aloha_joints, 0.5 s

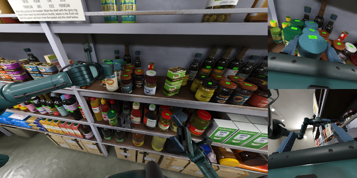R joints -1 25 -23 94 -12 75 -120, 364 -115 1083, 12 65 75, 98 -18 -1, 100. L joints 81 61 -71 130 21 -72 -106, 546 225 1267, 98 0 -21, 0 -100 1, 70. Torso joints 494. Base. Head 10 35. Camera 116 15 1440, 81 14 -57, 17 -98 0
[1.412, 1.064, -1.232, 2.263, 0.372, -1.252, -1.854, 0.63, -0.023, 0.445, -0.399, 1.632, -0.214, 1.306, -2.090, 0.91, 0.494, 0.000, 0.000, 0.000, 0.175, 0.611]

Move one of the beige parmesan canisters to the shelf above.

[1.440, 1.056, -1.215, 2.269, 0.406, -1.278, -1.870, 0.55, -0.024, 0.445, -0.399, 1.632, -0.214, 1.307, -2.090, 0.91, 0.495, 0.000, 0.000, 0.000, 0.175, 0.612]
